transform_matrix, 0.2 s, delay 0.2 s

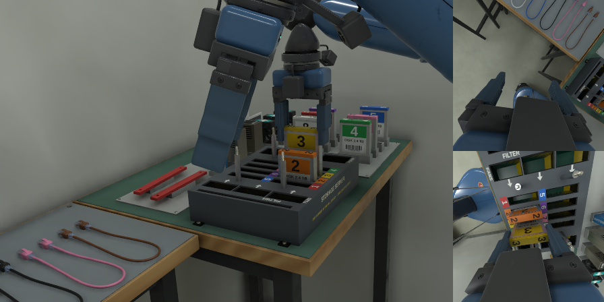R 517 -29 129, 0 0 -100, 100 0 0, 70. L 424 369 237, 31 14 -94, 41 -91 0, 94. Base. Camera 181 714 352, 54 -79 -29, -83 -55 -7
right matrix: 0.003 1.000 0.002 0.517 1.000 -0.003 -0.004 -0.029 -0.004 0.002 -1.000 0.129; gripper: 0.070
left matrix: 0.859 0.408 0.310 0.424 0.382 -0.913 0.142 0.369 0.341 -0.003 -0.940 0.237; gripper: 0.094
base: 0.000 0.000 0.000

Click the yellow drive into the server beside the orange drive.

right matrix: 0.003 1.000 0.001 0.517 1.000 -0.003 0.000 -0.030 0.000 0.001 -1.000 0.095; gripper: 0.060
left matrix: 0.859 0.408 0.310 0.423 0.382 -0.913 0.142 0.369 0.341 -0.003 -0.940 0.237
